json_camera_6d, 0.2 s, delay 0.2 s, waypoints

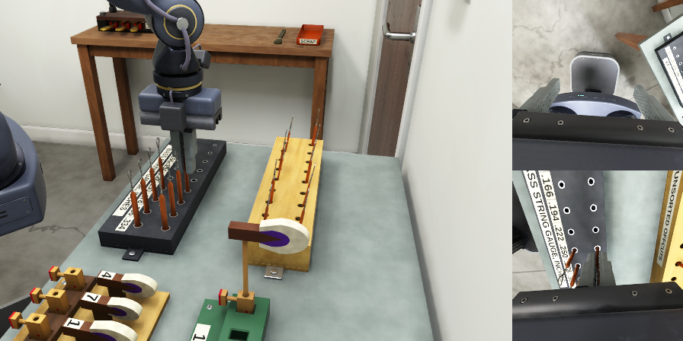R -110 -10 702, -1 87 50, 98 10 -15, 5. L -317 -364 900, 0 87 50, 63 39 -68, 110. Camera 417, 0 -87 -50
{"right": {"position": [-0.110, -0.010, 0.702], "rotation": [0.181, -0.491, 0.852, 0.983, 0.096, -0.154], "gripper": 0.005}, "left": {"position": [-0.317, -0.364, 0.900], "rotation": [0.780, -0.308, 0.544, 0.625, 0.389, -0.676], "gripper": 0.110}}

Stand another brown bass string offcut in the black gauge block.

{"right": {"position": [-0.110, -0.004, 0.705], "rotation": [0.174, -0.487, 0.856, 0.985, 0.090, -0.149], "gripper": 0.001}, "left": {"position": [-0.317, -0.364, 0.900], "rotation": [0.773, -0.313, 0.552, 0.635, 0.385, -0.670], "gripper": 0.110}}
